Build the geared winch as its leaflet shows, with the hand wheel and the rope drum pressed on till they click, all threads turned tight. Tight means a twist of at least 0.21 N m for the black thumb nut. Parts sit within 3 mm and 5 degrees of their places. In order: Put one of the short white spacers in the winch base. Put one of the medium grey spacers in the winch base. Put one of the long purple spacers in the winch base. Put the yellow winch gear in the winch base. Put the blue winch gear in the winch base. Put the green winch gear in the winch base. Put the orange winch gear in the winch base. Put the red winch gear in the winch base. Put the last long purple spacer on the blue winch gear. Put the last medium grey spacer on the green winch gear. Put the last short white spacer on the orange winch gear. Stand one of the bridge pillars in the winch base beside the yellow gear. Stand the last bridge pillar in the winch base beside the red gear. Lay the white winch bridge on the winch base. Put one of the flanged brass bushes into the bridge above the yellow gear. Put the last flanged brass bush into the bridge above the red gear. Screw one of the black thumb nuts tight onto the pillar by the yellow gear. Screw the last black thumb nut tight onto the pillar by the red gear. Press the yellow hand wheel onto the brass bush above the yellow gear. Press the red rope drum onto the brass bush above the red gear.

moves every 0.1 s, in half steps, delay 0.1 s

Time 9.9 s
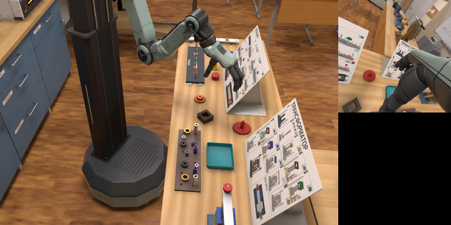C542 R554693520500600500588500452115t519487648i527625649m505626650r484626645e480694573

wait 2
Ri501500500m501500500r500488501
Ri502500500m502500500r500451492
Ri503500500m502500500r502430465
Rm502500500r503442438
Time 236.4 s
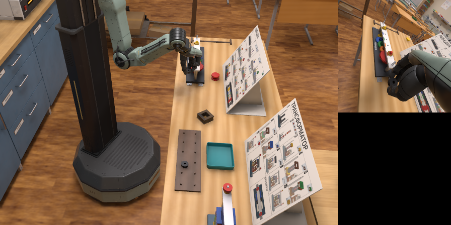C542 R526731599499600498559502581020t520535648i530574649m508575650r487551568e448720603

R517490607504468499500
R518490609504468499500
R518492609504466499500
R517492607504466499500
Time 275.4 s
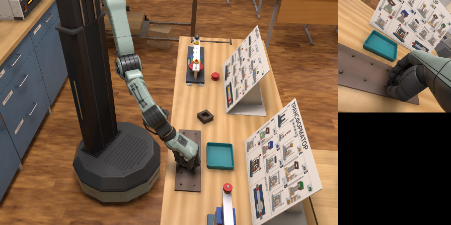C542 R518756464500600500595500468021t520535648i531575650m508575649r487548576e458699549

Rt501511497r500500497
Rt501512497i499492498m500495498r500500497
Rm500495498r500501497
R510484509500498500500t501512497r500501497
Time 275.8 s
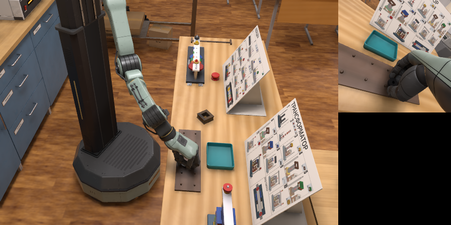C542 R518756464500600500595500468020t520535648i531575650m508574649r487548572e458699549

R524458522500492500500
R545448539500486500500r500501497
R564456556500480500500t501513497m500494498
R576466567502476500500t501515496i498491497r500501498
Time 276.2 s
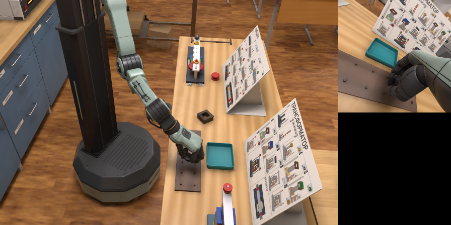C542 R525748470500600499597500476020t520535648i531575650m508574649r487550569e461700552

R578470570502474500500t501517495i498490497m500493497r500502499
R580470570500474500500
R578472570500476500500
R578474570502476500500
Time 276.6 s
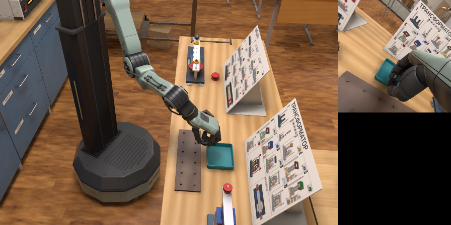C542 R543741485500600499600500495020t519535648i531574650m508574649r487552567e469699555

R580476570502476500500t501514496i499491497m500494498
R573486565502478500500t501512497i499492497m500495498
R562498557502480500500i499493498
R543502538502486500500i498493498
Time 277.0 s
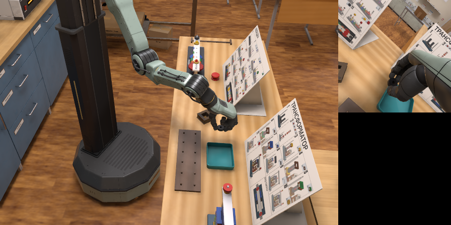C542 R558737499499600500599501511020t519535648i531574650m508574649r487552567e476697557

R517500515t501514497i498492498
R500500502500500498500t502515496i498491497m499494497
Rt501512497i499492498m500495498
hold
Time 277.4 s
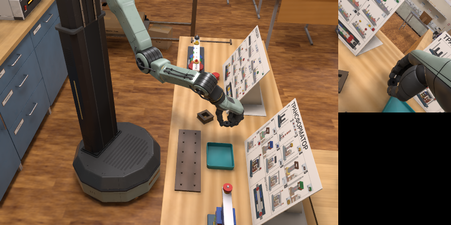C542 R563738504499600500599501517020t519535648i531574650m508574649r487552567e479696558

Ri499493498m500496499 B500500499
B500500494
B500500487
B500500481
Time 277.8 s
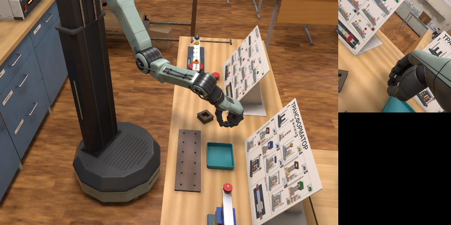C542 R562738502500600500599500515020t519535648i531574650m508574649r487552567e478696557

B500500476
R500500498 B500500470
R500500498 B500500464
B500500459
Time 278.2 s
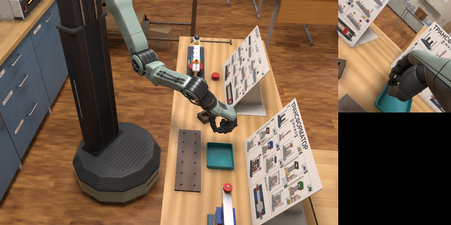C542 R552738491500600500600500507020t519535648i531574650m508574649r487552567e472696551

B500500455
B500500451
R498500501 B500500446
B500500442
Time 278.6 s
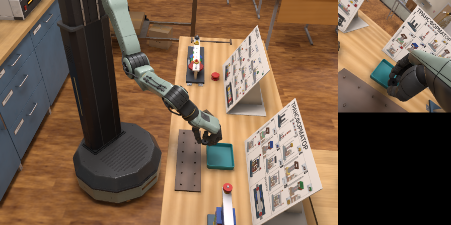C542 R532738472500600500600500493020t519535648i531574650m508574649r487552567e461696544

R497500499 B500500439
B500500437
B500500436
B500500434
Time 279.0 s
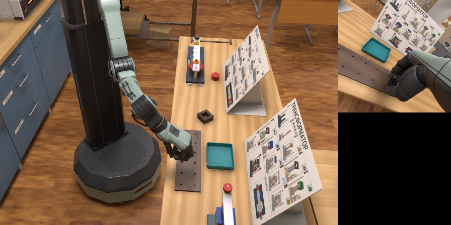C542 R506738455500600500597500477020t519535648i531574650m508574649r487552567e450696538

B500500432
B500500431
B500500432
B500500433
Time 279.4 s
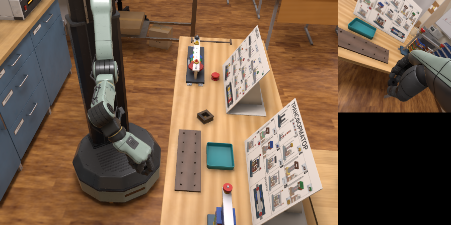C542 R470738441500600500590500457020t519535648i531574650m508574649r487552567e433696533

B500500434
B500500435
B500500437
B500500441
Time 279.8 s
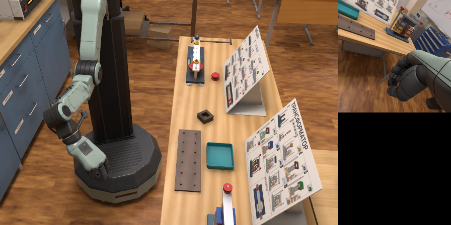C542 R433738434500600500579500439020t519535648i531574650m508574649r487552567e415696532

B499500444
B499500448
B500500451
B501500456
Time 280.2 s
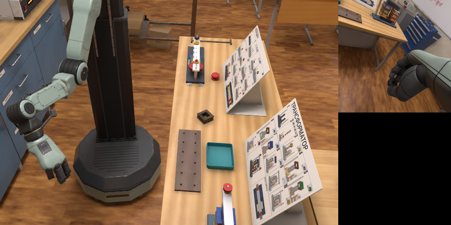C542 R400738434500600500568500426020t519535648i531574650m508574649r487552567e400696534

R503500499 B500500461
B500500466
B500500471
B500500477
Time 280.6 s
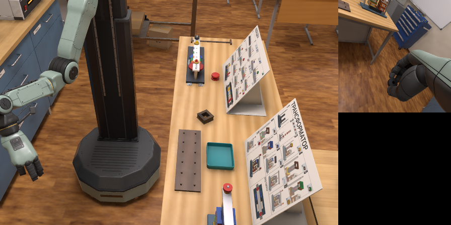C542 R376738438500600500557500418020t519535648i531574650m508574649r487552567e388696537

B500500483
R502500499 B500500489
hold
Rt502512497i498492497m500495498 B497500499
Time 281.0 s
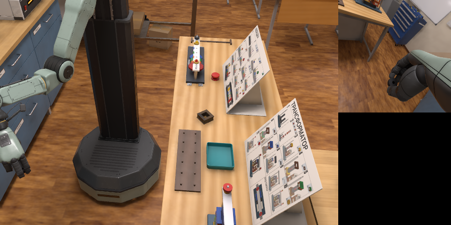C542 R368738440500600500553500415020t519535648i531574650m508574649r487552567e385696538

B492500500
B486500501
B480500501
B474500500
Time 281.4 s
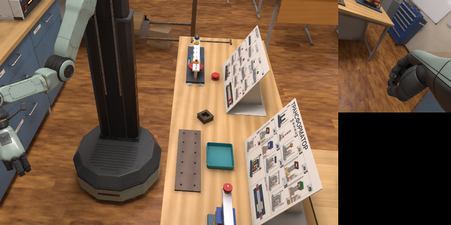C542 R368738443500600500553500415020t520535648i530575650m508574649r487552567e386696542

B468500499
B463500500
Rt502514497i499491498m500494498 B458500500
B453500500
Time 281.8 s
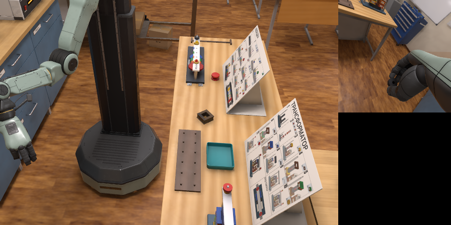C542 R370738459500600500553500415020t520535648i530575650m508574649r487552567e388696560

B449500499
Rt501514496 B445500500
B442500500
B440500500
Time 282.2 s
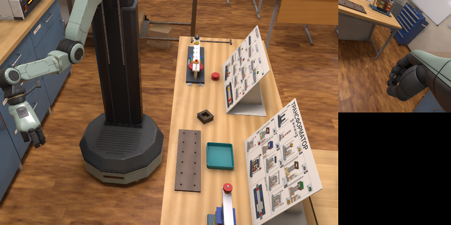C542 R372738479500600500553500415020t520535649i531574650m508573649r487552567e389696577

B438500500
B437500500
B436500500
B436500499
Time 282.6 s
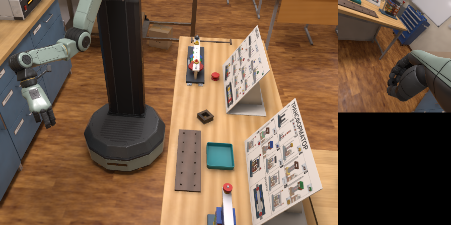C542 R375738510500600500553500415020t520535649i531574650m508574649r487552567e393696612

B437500499
B439500500
B440500500
B443500500
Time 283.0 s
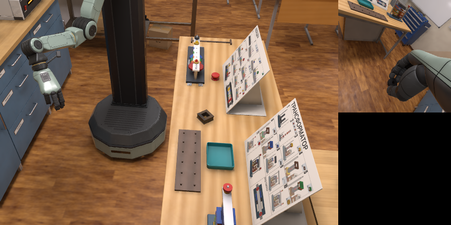C542 R378737538500600500553500415020t520535649i531574650m508574649r487552567e396696639

B446500500
B450500500
R500502498 B453500500
B458500500
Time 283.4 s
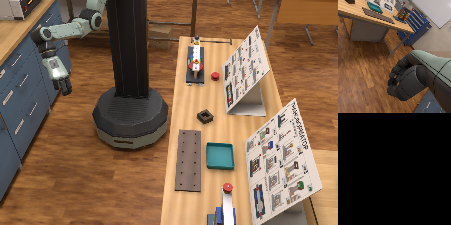C542 R380737561500600500553500415020t520535649i531574650m508574649r487552567e398696662

B463500500
B469500500
B475500500
B481500500
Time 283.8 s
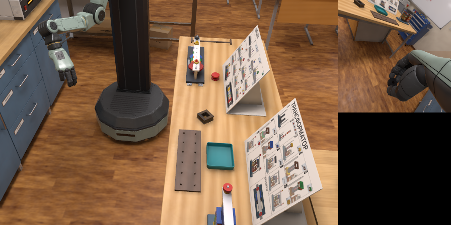C542 R382737577500600500553500415020t520535649i531574650m508574649r487552567e400696676

B487500500
B493500500
B498500502
B500500510
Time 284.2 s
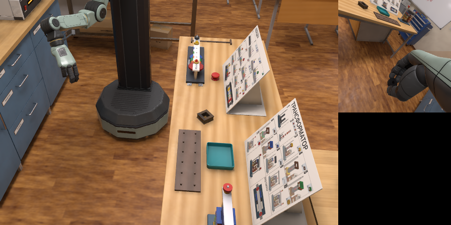C542 R382737582500600500553500415020t520535649i531574650m508574649r487552567e400696680

B499500521
B498500531
R504498501 B497500539
R504498501 B497500547
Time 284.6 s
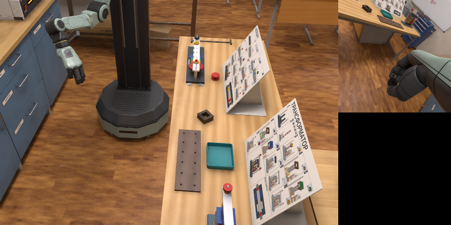C542 R392738579500600500558500418020t520535649i531574650m508574649r487552567e405696678

B497500553
R503500499 B497500558
B496500561
B496500563
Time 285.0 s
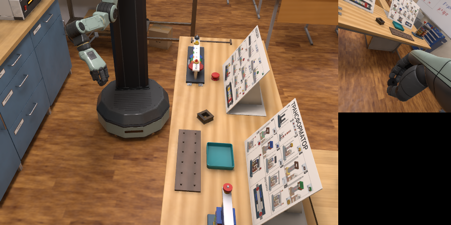C542 R427738576500600500572500430020t520535649i531574650m508574649r487552567e422696676

B496500562
B496500560
B496500555
B497500549
